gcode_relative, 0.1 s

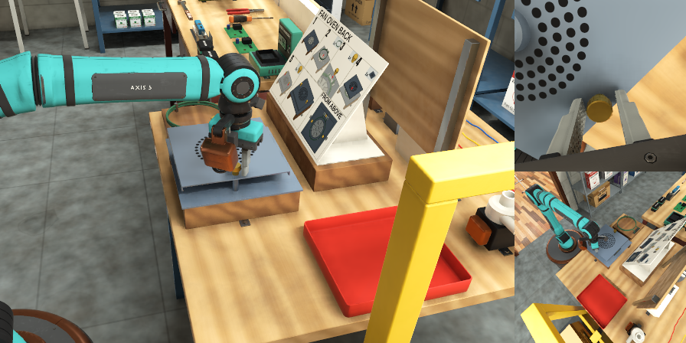R 640 -246 984, 0 0 -100, 44 -90 0, 34. Camera 26 -944 1649, 57 58 -59, 73 -68 3

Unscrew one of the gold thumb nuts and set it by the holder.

G91 G1 X0.4 Y0.4 Z0.0 A0.0 B0.0 C0.0 S0.4
